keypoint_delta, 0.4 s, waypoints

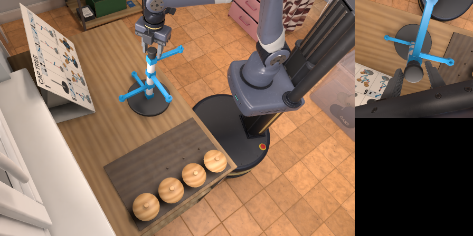R 3 699 658, 2 100 0, 92 -1 -40, 46. Base. Camera 1005, 12 87 48, 99 -13 0

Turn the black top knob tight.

R501500499502500442495500561 B500500500
